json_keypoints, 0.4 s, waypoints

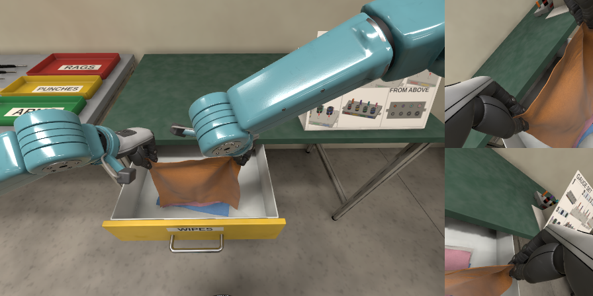R 452 -41 941, 0 0 -100, 82 -57 0, 0, tips 13 46 124, 22 51 126, 4 46 122. L 443 176 937, 4 -1 -100, -97 25 -5, 0, tips 13 -44 124, 23 -50 126, 3 -47 124. Base. Head 0 49. Camera 166 0 1310, 66 0 -75, 0 -100 0
{"right": {"points": [452.3, -41.2, 1061.2, 443.5, -35.7, 941.3, 460.0, -47.0, 941.2], "thumb": [13.4, 46.1, 124.0], "index": [21.7, 51.3, 126.0], "middle": [4.4, 45.8, 122.5]}, "left": {"points": [437.7, 178.0, 1056.6, 433.3, 178.8, 936.3, 452.6, 173.9, 937.2], "thumb": [13.4, -43.9, 123.9], "index": [22.6, -50.2, 125.6], "middle": [3.1, -47.2, 124.5]}, "base": [0.0, 0.0, 0.000], "head": [0.000, 0.850]}

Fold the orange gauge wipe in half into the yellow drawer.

{"right": {"points": [466.5, -41.6, 1048.7, 459.4, -35.7, 928.6, 475.9, -47.0, 928.8], "thumb": [18.6, 73.3, 109.8], "index": [18.8, 29.0, 115.2], "middle": [4.8, 41.5, 120.2]}, "left": {"points": [451.9, 178.6, 1043.9, 449.4, 179.6, 923.6, 468.7, 174.5, 924.8], "thumb": [18.3, -70.4, 110.2], "index": [18.0, -28.7, 114.5], "middle": [4.9, -39.7, 119.5]}}
